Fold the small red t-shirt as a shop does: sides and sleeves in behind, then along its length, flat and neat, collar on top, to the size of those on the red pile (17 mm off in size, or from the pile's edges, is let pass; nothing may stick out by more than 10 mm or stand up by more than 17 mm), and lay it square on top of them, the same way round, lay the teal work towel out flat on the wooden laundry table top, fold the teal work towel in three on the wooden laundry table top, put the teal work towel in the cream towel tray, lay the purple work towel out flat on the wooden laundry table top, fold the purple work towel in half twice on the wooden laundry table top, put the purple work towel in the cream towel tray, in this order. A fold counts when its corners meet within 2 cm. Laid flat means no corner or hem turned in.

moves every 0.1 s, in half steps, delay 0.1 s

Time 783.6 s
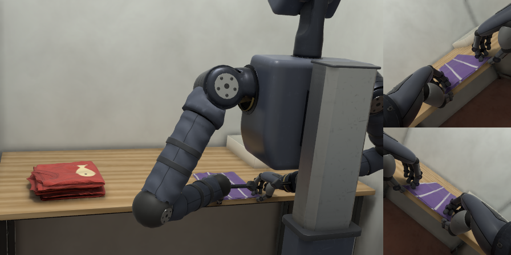C514 R568652622465585539457448574012t516537622i521562624m504567625r488562621l473565609e670602610 L534652611506585552507552415015t516464622i521437624m504432625r488435622l473433609e487615500

R502506492520502512500t500498501i500499500m500497500r500498500l500498500 L504506495522498502500m500501500r500502500l500502500
R500504492516502509500t500501500r500498500l500497500 L502504494516500500500
R500502494509500505500t500503499i500497499m500496499r500498500 L502502494510500501500t500499500l500501500
R501502498t499496502i500502501m500499500r499500500l500501500 L501502498t500498500i500502500m500501500r500501500l500501500
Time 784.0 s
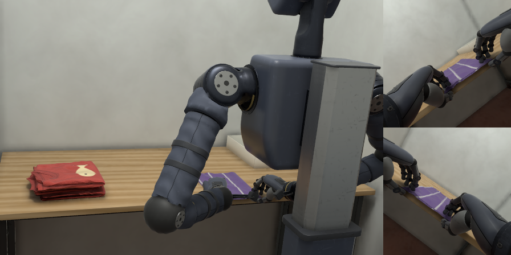C514 R568653621461578549461438568012t516536622i521561624m504565625r488560621l473562609e669605607 L534653611505578562507562422015t516464623i521436625m504432625r488437622l473435609e492614494

R500502500t500501500i500499500m500499499r500499500l500499500 Lt500497499i500503499m500501500l500501500
Rt500502500m500499500 Lt499505502i500501501m500504501r500499500l500499500
Rt500497501i500500501m500498500r500503500l500503500 Lr500499500l500499500
Ri500501501 Li500498500m500501500r499500500l500501500
Rm501497500 Li501500500m500503500r499500500l500501500
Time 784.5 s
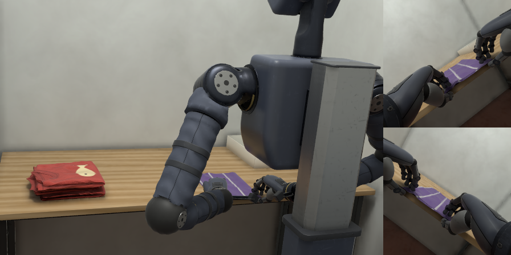C514 R568653621460578549461438568014t515534624i521562625m504564625r488561621l472563609e669604607 L534653611505577563507563422017t515468624i521437626m504434626r488437622l472435609e493614494

Lm500504499r500500499l500499500
Rt500501500i500498500l500499500 L500502500t500499500m500503499r501501500l500501500
R501504498505500504500t500505500i500494500m500494500r500496500l500495500 L501504498506500500500t500494500i500505500m500507499r501505500l500505500
R501504496514500508500i500494500 L502506494516498502500i499505500m500506500r500504500
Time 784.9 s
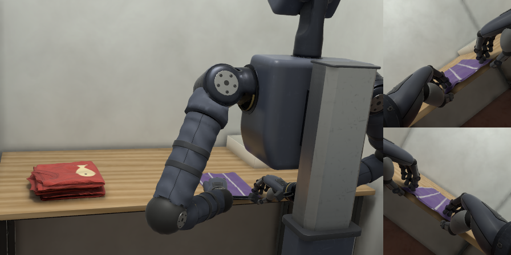C514 R568652621460576550462436567014t515533624i521561626m504563626r487562621l472563609e669605607 L534653611505576565507564424015t515467625i522438626m504435626r488439622l472437609e493614493

R502506492522500512500t500505500i500493499m500493499r500496500l500495500 L503506490524498502500t500495500i499506500m500503500r500505500l500505500
R503508488525500515500t500505500i500491499m500492499r500496500l500495500 L503508490529500502500t500500499i500507500m500500499r500505500l500505500
R503504490521500514500t500505500m500492499r500496500l500495500 L504504493524502502500t500501500i500508499l500505500
R500500494511500507500t499505500i499497499m500492499r500495500l500495500 L503500497514502502500t500497499i500505498m500503499r500502500l500503500
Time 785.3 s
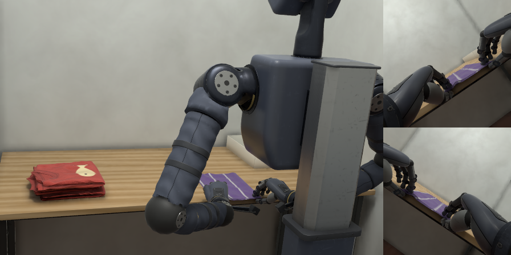C514 R569652620453564561468424556006t516537625i522558627m504559627r487557621l472558609e668607604 L534653610503564577506576436010t515464624i521441627m504437626r488444622l472443609e492614494

R499498498t499507499m500498498r500495500l500495500 L502498499t501491498i499506497m500505499
R500496500498500499500t499508499r500495500l500494500 L502494499498500499500t501489497i499506497r500501500
R500496500t500507499i500498499r500495500 L500494500t501491497
Rr500495500 Lt501492497i500506498m500502499
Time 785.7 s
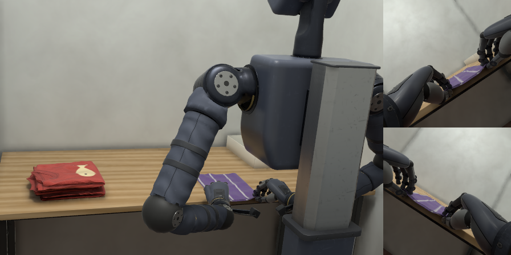C514 R568651620452562562469422555000t515542625i521558626m504557626r487550622l472550609e667608603 L535652609503562578506578438000t515458623i521444625m504441625r488446622l472445609e491614495

R500498500t500504498i500494498m500498499r500499500l501501500 L500500500t501492497i500507498r500501499
Rt501509496i500492497m500496498 Lt501492497
Rt501508497m500496499
Rt501510497i499492498r500499500
Rt501511496 Lt501492497
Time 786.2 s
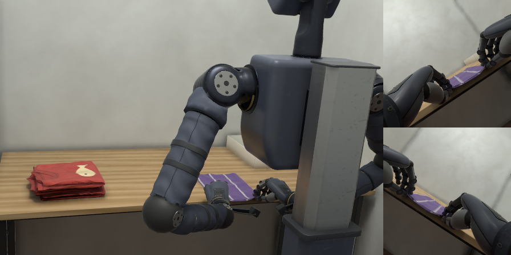C514 R568651620452562562469422555000t515542625i521556626m504556625r487549622l473551609e668608603 L535651609503562578506578438000t515457623i521444626m504443624r488447621l472445609e491614495

Rt501512495i499491497 L500500500
Rt501514495i499491497m500496499
R500500500499500498500i499491497 L500498500
R499496502 L500496500498500499500
R499490504i500490497m501496498 L499490502e511500489
R499486504498502499500 L499484504498498499500e516500488
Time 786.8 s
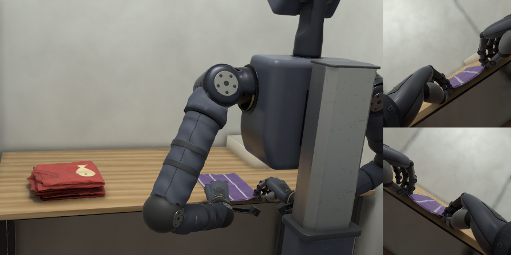C514 R568651620453563562468423555000t515542625i520556626m503555626r487548621l473551609e668608604 L535651609503563578506577437000t515457623i521444626m504443624r488447621l472445609e491614495

R498480508494504498500 L498480508494496498500
R494476513491502495500t501515494i499490496l500499500 L496476514490496499500
R492474521488502492500r500499500e504484522 L494474521486498498500
R493472527484502491500 L490470528482498497500e534508497
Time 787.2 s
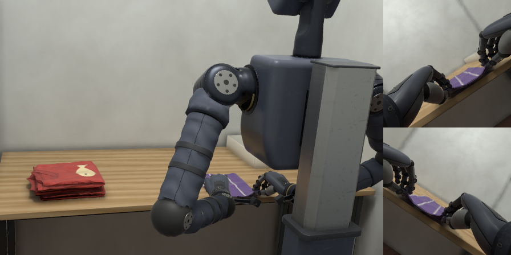C514 R567646623456569558467428561000t515542625i521556626m504555625r487548622l473550609e669606606 L534646612502568573508573432000t515457623i521444626m504443624r488447621l472445609e498615491

R491470533482502491500 L489466534480498497500e502512523
R489468534482500491500r500501500 L490464537480500497500e464516548
R489466534480500490500 L491468535478500496500
R489464534480500490500 L491468533476500496500
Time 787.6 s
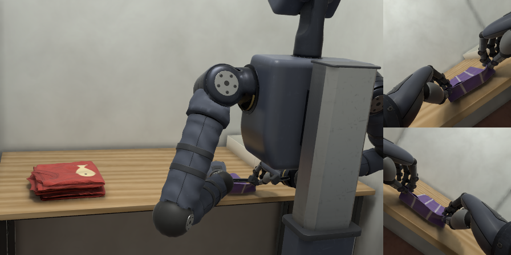C514 R566640629461578550464437569000t515542625i521556626m504555625r487548621l473550609e669602611 L532640619503577564511563423000t515457623i521444626m504443624r488447621l472445609e497617496

R489466534480500490500r500499500 L491468533476502496500
R491468535480500490500 L491468533476502498500
R491468535480500490500 L491468535476502496500
R489470534480498490500r500501500 L493470535478502496500
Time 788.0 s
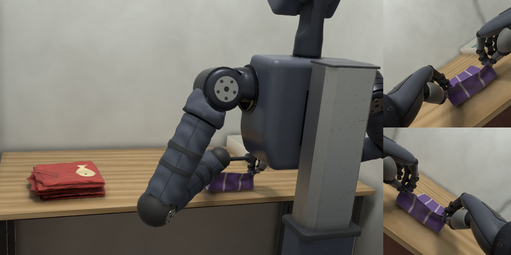C514 R564633636467587537459452578000t515543625i521556626m504555625r487547622l473550609e668597617 L530633625505587549512548413000t515457623i521444626m504443624r488447621l472445609e486619512

R489470534480498490500e487464540 L491470535478500496500
R491470533480500490500e485462541 L491470535476500496500
R491474535480500490500r500499500 L491474535477500494500
R488482536478500490500 L490482537479500494500
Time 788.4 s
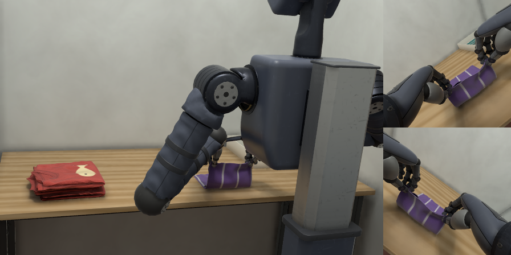C514 R561627644474594521456469584000t515543625i521556626m504555625r487548622l473550609e665588627 L528627633509594532513531406000t515457623i521444626m504443624r488447621l472445609e482620534

R488490536477500492500 L490490537479500494500
R488498536479502494500r500501500 L488498538479498494500
R488504538479504494500 L487502540479496492500
R489506541479504494500 L487506540479496492500
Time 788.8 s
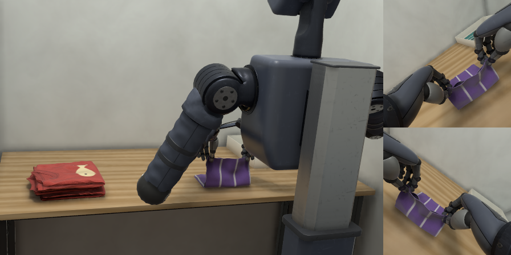C514 R559626651480598506456485588000t515543625i521556626m504555625r487548621l473550609e661583632 L526626641514598517515515402000t515457623i521444626m504443624r488447621l472445609e483619548

R489510541479504494500r500499500e480480519 L487510540479496492500
R488516538479504494500 L490516539479496492500
R490520537479504494500 L490520539481498493500
R490526537481504495500t501514495r500501500 L488528536481498493500
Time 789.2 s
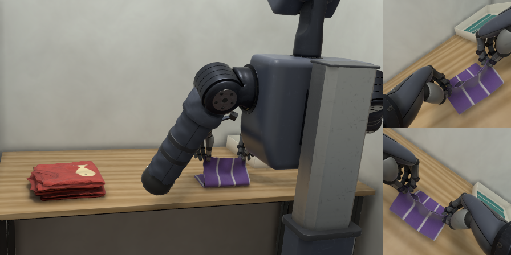C514 R557629658483598492458500591000t515543625i521556626m504555625r487547622l473550609e658580635 L524629648519598503518500402000t515457623i521444626m504443624r488447621l472445609e484617557

R490530537481504495500 L488530536481496493500
R489530534481504495500 L491530535481496495500
R492528531483504495500r500499500 L492528531483496495500
R493526525486502496500 L491526526487496494500
